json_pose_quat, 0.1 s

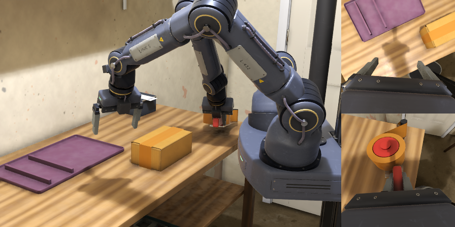R 214 -417 78, -15 -54 -83, -98 21 4, 22. L 545 52 211, 17 -30 -94, -87 -50 0, 110. Base. Camera 339 1385 691, 3 -95 -31, -100 -4 2
{"right": {"position": [0.214, -0.417, 0.078], "rotation": [0.241, 0.605, -0.740, 0.168], "gripper": 0.022}, "left": {"position": [0.545, 0.052, 0.211], "rotation": [0.089, 0.854, -0.491, 0.149], "gripper": 0.110}, "base": [0.000, 0.000, 0.000]}

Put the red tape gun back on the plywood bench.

{"right": {"position": [0.206, -0.416, 0.051], "rotation": [0.283, 0.553, -0.757, 0.202], "gripper": 0.000}, "left": {"position": [0.544, 0.052, 0.212]}}
